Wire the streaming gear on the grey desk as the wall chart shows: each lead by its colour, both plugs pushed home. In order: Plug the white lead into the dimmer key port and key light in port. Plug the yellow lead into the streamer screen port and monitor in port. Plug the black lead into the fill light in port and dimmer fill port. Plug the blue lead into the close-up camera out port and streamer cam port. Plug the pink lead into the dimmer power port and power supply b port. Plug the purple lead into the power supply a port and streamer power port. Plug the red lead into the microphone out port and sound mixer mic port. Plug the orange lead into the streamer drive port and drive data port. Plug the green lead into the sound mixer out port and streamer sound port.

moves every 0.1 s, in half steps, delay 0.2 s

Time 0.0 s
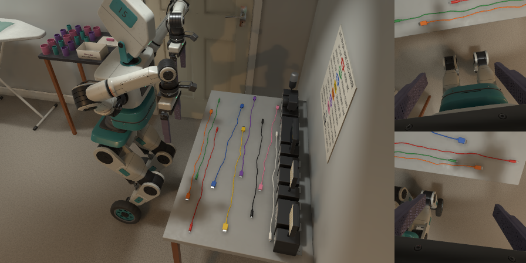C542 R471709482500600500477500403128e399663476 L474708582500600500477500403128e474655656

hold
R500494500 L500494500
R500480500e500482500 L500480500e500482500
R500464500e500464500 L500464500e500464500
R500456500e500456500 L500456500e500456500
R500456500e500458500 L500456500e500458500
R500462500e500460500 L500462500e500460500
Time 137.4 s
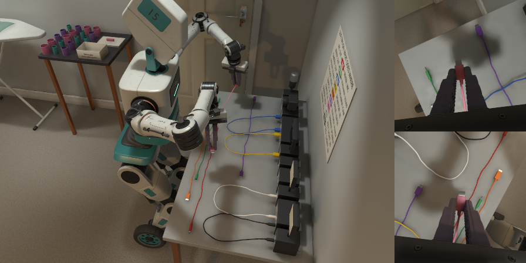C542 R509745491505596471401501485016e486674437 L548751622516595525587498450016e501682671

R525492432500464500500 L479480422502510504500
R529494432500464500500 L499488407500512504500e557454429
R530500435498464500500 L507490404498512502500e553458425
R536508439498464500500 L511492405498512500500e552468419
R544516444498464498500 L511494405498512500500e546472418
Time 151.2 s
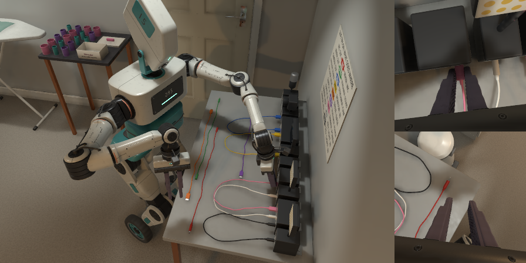C542 R473750433504596471401500486030e402688421 L577780470528596493477500403016e543699547

L500500500502500500510
L500500500502500500507
hold
hold
L498488502
L494466501
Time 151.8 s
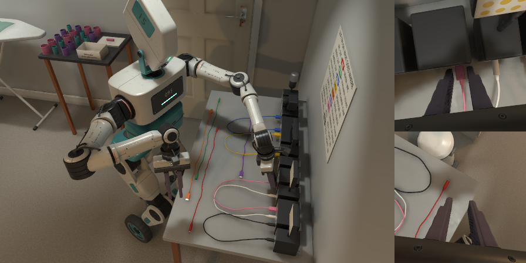C542 R473750433504596471401500486030e402688421 L577780470528596494477500403024e543700546

L483448510498498500500
L468442523500494500500
L454448540500490502503
L443460553500488502500
L436466562502486500504
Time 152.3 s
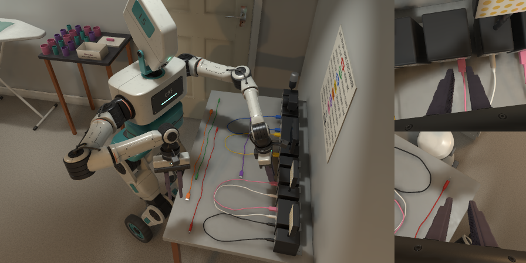C542 R473750433504596471401500486030e402688421 L574770473529595494479500402023e545692551

L434468564502484500500e508452541
L434470562502484502500
L434470564502484502500
L436470564502484502500
L436472560502486502503
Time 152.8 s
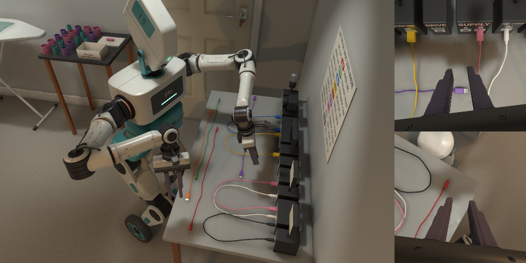C542 R473750433504596471401500486030e402688421 L556760489530595497492499400027e549680563

L445476551502488502500
L458480540502490502500
L473488526502492502500
L489496511
hold
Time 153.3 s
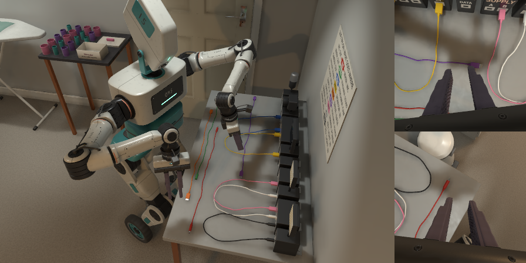C542 R473750433504596471401500486030e402688421 L541753504529596500503499400030e549673571

hold
hold
B499500504
B498500515
B495500531
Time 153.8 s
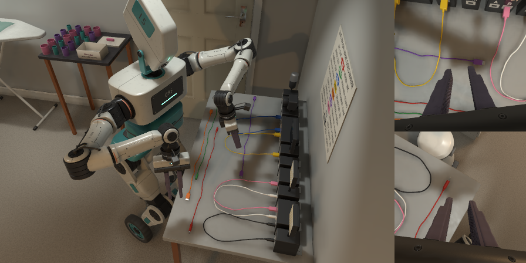C542 R473750433504596471401500486030e402688421 L540752505529596501505500400030e549672572

R502500502 L502500502 B493500545
R502498502 B491500556
L500500502 B489499564
R502500500 B488499568
B489499567
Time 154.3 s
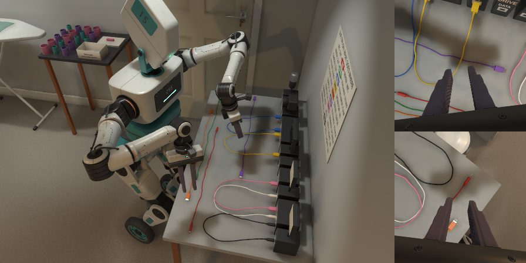C542 R488750443509596472404500471030e417688420 L543752524528596506521500402030e544672588

B490499562
B492500554
B494500542
B496500527
R498500498 L500500498 B498500512
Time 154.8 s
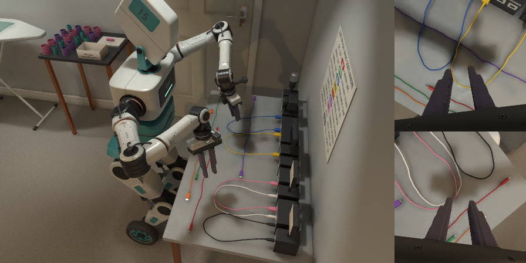C542 R508750461515596475414500449030e445688423 L542752553526596512543500410030e527672617

L500500496
R498500498
L500500500
R500500500
hold
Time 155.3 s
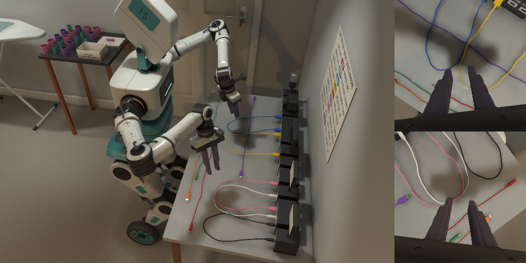C542 R510750464516596475416500446030e450688424 L542752557526596513546500411030e523672622

hold
R513506511500508500500 L512504523500492500500
R528512523500518500500 L523508550500484500500
R541518534500526500500 L535514574500478500500
R548522541500532500500 L542514586500474500500
R552522543500534500500 L544514591500472500500
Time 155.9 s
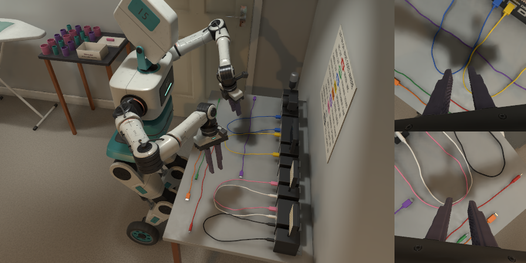C542 R514752467513596474411500454030e456687426 L545753564525596515553500415030e522673626

R552522543500534500500 L543514593500472500500
R550522543500534498500 L543514593502472500500e483510553
R550524543500534498500 L543516593502472500500e481508548
R552524543500534498500 L544514591500472498500
R552524543500534498500 L544514591500472498500
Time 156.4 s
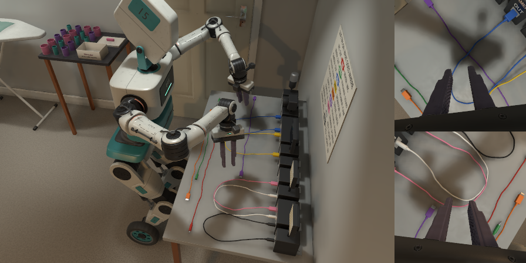C542 R529758479504596471401500486030e476687440 L557758589519596521574500432030e519678643

R552526541500532498500 L544514591502472500500
R548532539500530498500 L544514591502472500500
R537546532500524498500 L542516590502472500500
R526558521500516498500 L542516590500472498500
R513558509500508498500 L542516586500474498500
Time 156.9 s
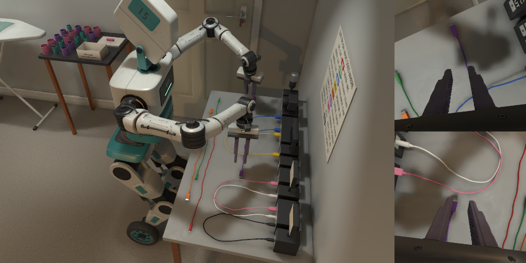C542 R542766490494595471402499517030e491692457 L569762615513596526589500455030e515682654

R506548503 L540524582502476500500e500510504
R502526500 L532540565502482500500
R500508500 L520552540500488498500
L510554521500494498500
L503546506
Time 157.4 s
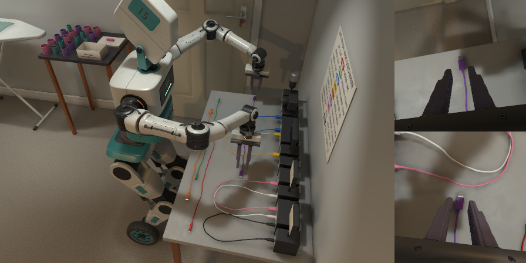C542 R545778492493595471403500523030e495699462 L580770636506596528597501475030e514687657

L500528500
L500508498500500498500
hold
hold
R500518500502504500500 L500518502
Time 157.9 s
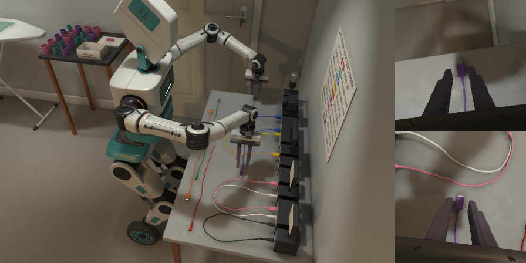C542 R545778492493595471403500523030e495699462 L580778637507596528597500477030e515691657

R500534500502508500500 L502534502
R500540500500506500500 L502540500
R500536502500504500500 L500536500
R500532502 L500532500500500500500
R500528500 L500526500
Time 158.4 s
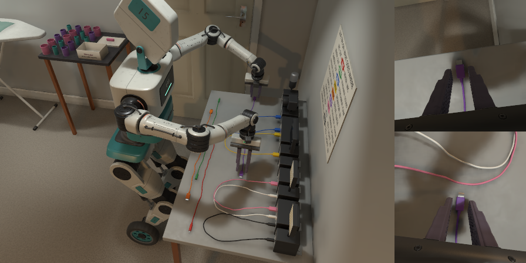C542 R545785492492596472404500527030e495702463 L580785637507596528597500477030e516694656

R500516500 L500516500
hold
hold
R500502500500500500470 L500504500500500500470
hold
hold
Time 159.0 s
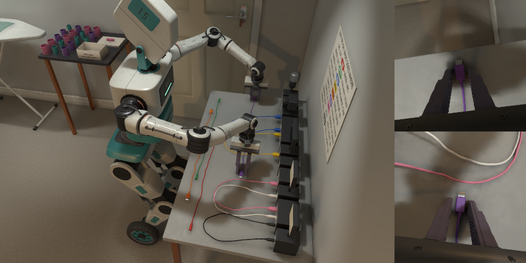C542 R545789492492596472404500527030e496705463 L580789637507596528597500477030e517696655

hold
hold
hold
hold
hold
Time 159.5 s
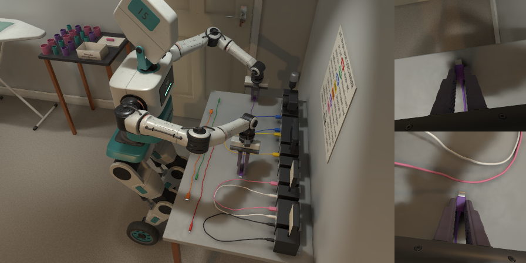C542 R545789492492596472404500527016e496705463 L580789637506596529597500477016e517696655

R503478506500498500500 L499476492500502500500
R505452515500496500500 L496448483500504500500
R498434522500494500500 L484430480500506500500
R488428525500490500500e500456502 L471424483500510502500
R471426527500486500500e493452491 L455422490500514502500
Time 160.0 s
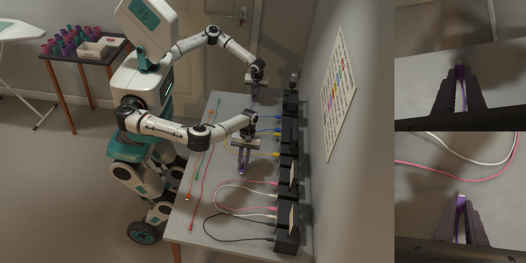C542 R545782494493596472403500525016e496703464 L579782635508596528597500475016e516694656

R453424528500482502500e487452485 L438422496500516502500
R443424527500480502500 L430422501500518502500e447472549
R441424526500478502500 L428422499500520502500e447476545
R442426522500474502500 L429426485500524502500
R446428517500470502500e479452486 L433430467502528502500
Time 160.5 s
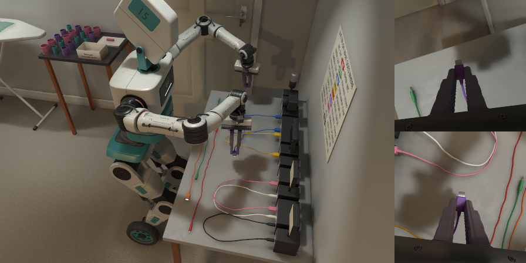C542 R534762502498596471400501509016e493690461 L565760633512596526592499460016e505685667

R457438506500466502500e473446485 L443442442502532502500
R470452497500466502500e473456483 L458456418500534502500
R485468489500466502500 L473470401500536502500
R498478480500466502500 L482484394500536502500
R504486474500464502500 L486492392500534502500e542464440
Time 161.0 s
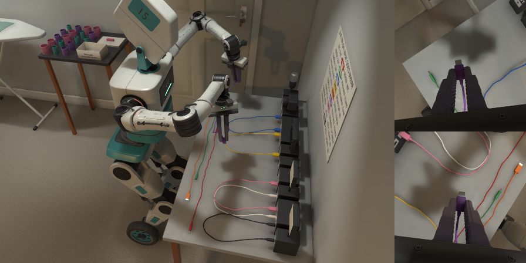C542 R523745504507596472402501478016e487677456 L549744618520595522576499435016e499680670

R509490473500464500500 L490492391500534500500e541464434
R513496471500466500500 L496494391498534500500e539474431
R519502472500466500500 L502502392498536502500e539484429
R529510475500466500500 L512512395498536502500e537492427
R537518475500466500500 L522522400498534500500
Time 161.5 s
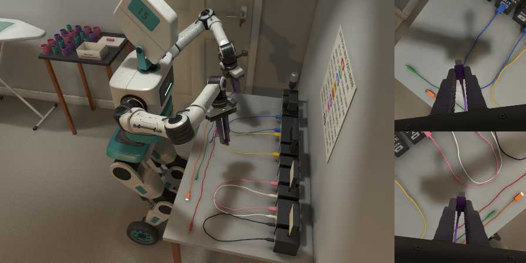C542 R525742497515596476415500447016e481677448 L547742589525596516551501414016e510671653

R544528476500468500500 L533532407498534498500
R552536477500468498500 L544540416498534498500
R560544478500466498500 L551546425498532500500
R566550478500466498500 L557550431498530500500
R570554481500468498500 L558552435498528498500
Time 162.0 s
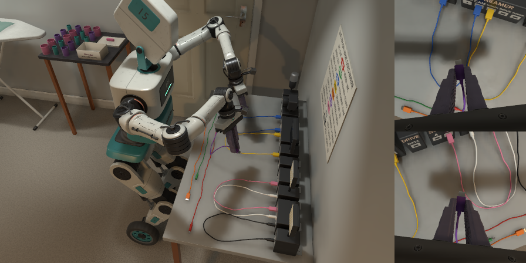C542 R537749490522596482436500423016e478683442 L555750562528596507520501402016e520673633

R572556481500470498500 L558552437498528498500
R574556483500470498500 L558552439498528498500
R572554483500470498500 L560552439498528498500
R568554482500472498500 L560552441498526498500
R564552484500478498500 L558552445500522498500
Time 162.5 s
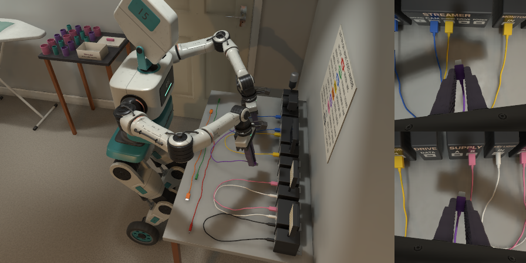C542 R556764485526596489462500408016e481693443 L570764544528596498493500400016e527684617

R553546489498486498500 L552548461500516498500
R543540492498492498500 L546544478498510496500
R535534495 L539538490
R526528497 L530530497500500498500
R514514497500500500500 L518516500
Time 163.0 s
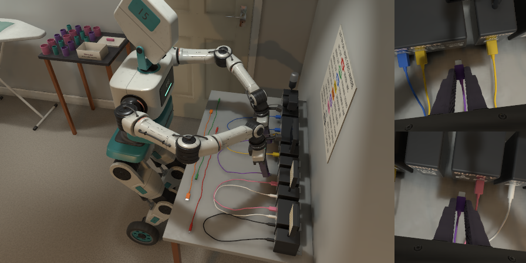C542 R571778481528596493477500403016e487701448 L583777532528596493477500403016e528696602

R504504500
hold
hold
R506500499 L506500499
R514498497502498500500 L512500497
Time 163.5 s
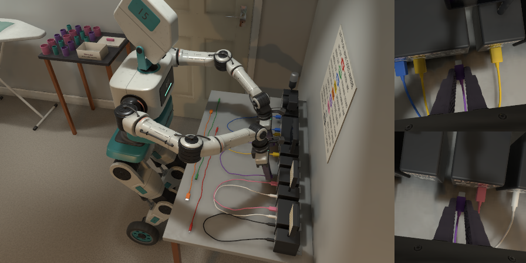C542 R574780480528596493477500403016e489704451 L586780532529596493477500403016e528700599

R514498499 L514502497
R512500499500500498500 L514502497
R514500497 L512500497
R515500495 L512498497
R518498496498500498500 L518500496498500498500
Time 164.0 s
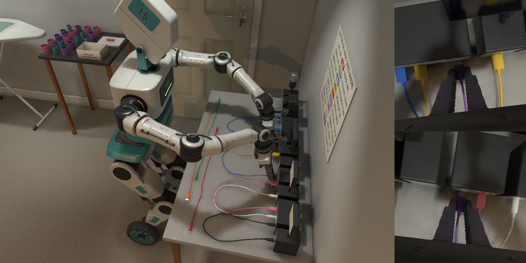C542 R577780480529596494478501403016e490704453 L589780531528596494478500403016e527701596

R523498494498500496500 L524500496498500496500
R531500493499500492500 L531500495499500492500
R535500491 L537500494
hold
R525498494
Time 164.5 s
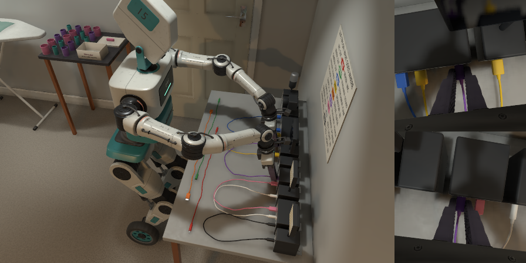C542 R579780479528596494478500403016e492705456 L591780531528596494477501403016e526703592

R516498498 L518500498
R506498499501500494500 L508500501496500496500
R500498500500500498500 L502500500
R498498502 L500500502
L500500502500498500500
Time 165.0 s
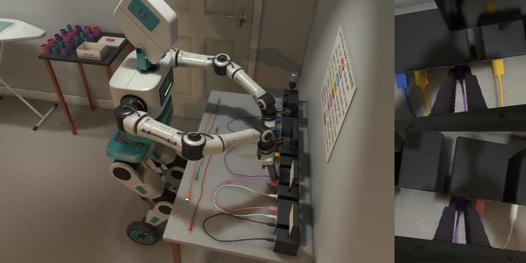C542 R579780479529596494478500403016e491705455 L591780531528596493477500403016e526703593

R498498500
hold
hold
R498498502500500500510 L500500502500500500510
R498498502500500500507 L500500502500500500507
hold
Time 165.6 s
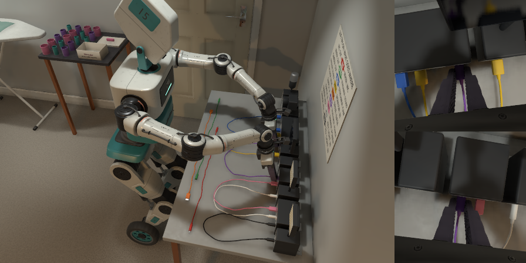C542 R579780479529595494478500403016e491705455 L591780531529596493477500403016e527702594

hold
hold
hold
R496488500 L496486500
R492462499502500502500 L492460501
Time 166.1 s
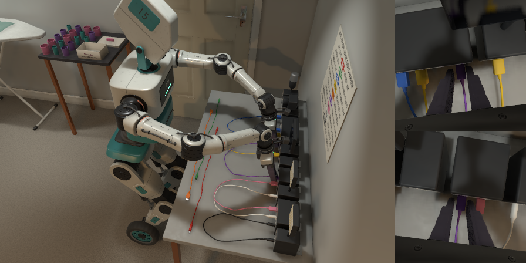C542 R579780479529595494478500403023e491705455 L591780531529596493477500403023e527702594

R478440500502506502503 L479440508500494500503
R454434498500516500500 L460434520500484500500e505442537
R436440494500526500506 L445440529500474502506e500438544
R425452489500534502500 L436450536500468502500
R422468480500536502500 L434466536502464502500
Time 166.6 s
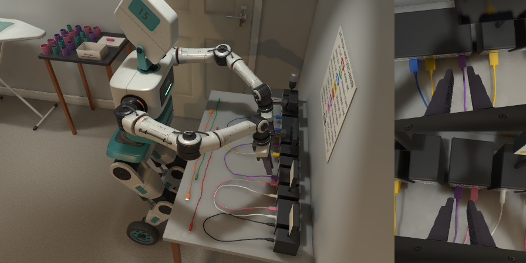C542 R572767479529595492470501405029e488698450 L585767534529595495485500401029e527694600

R423480468500536502500 L436480534502462502500
R426492457502538502500 L441492530502464502500
R426502451502538502500 L445500531500464502500
R427506447500536502500 L447504529500464502500
R429506445500536502500 L447506529502464502500
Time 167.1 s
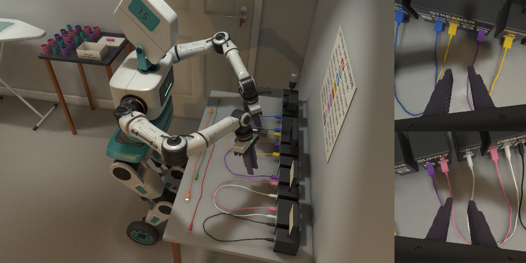C542 R551760471524596483439501421029e476693438 L568761543529596505519500402029e526682610

R429506445500536502497 L447506527502462500497
R429508445500536502500 L447506527500462500500
R429508447500538502500 L447506527500464502500
R429506447500538502500 L447504527500464502500
R429506445500536502500 L447504527500464500500
